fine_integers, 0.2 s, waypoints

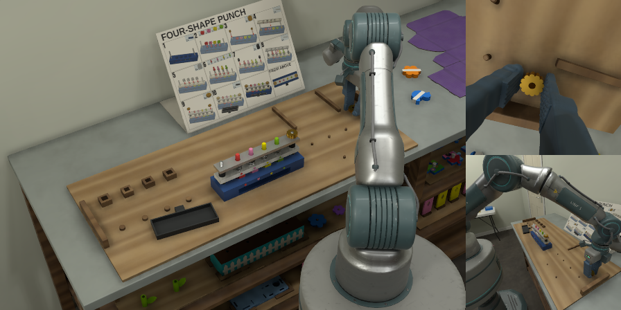R 526 -490 21, 1 0 -100, 99 -14 1, 28. Base. Camera -482 761 1174, 60 -47 -65, -64 -77 -4
52617,-48992,2123,23634,20593,104,2772,0,0,0

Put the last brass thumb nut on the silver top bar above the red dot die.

52646,-48973,2250,23630,20591,109,0,7,-4,0
